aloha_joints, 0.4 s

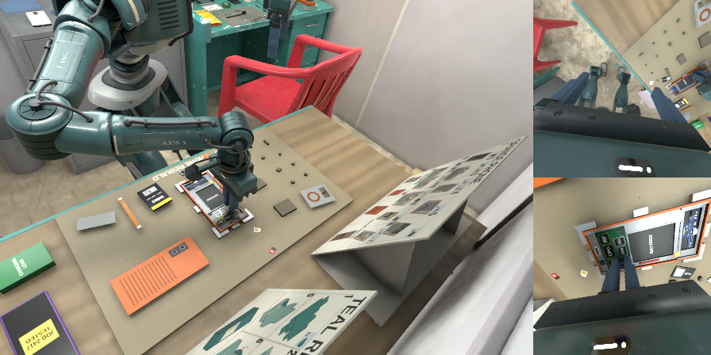R joints 56 73 -63 104 79 -86 155, 416 -387 32, 1 0 -100, -82 58 0, 10. L joints 111 6 -86 83 -70 98 -101, 414 -48 273, 0 0 -100, 0 -100 0, 110. Torso joints 404. Base. Camera 543 -834 614, -9 69 -72, 96 25 12
[1.939, 0.098, -1.507, 1.441, -1.218, 1.711, -1.761, 1.00, 0.971, 1.267, -1.108, 1.821, 1.376, -1.494, 2.704, 0.09, 0.404, 0.000, 0.000, 0.000]

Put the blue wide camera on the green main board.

[1.939, 0.098, -1.507, 1.440, -1.218, 1.711, -1.761, 1.00, 0.963, 1.262, -1.112, 1.815, 1.369, -1.484, 2.707, 0.00, 0.404, 0.000, 0.000, 0.000]
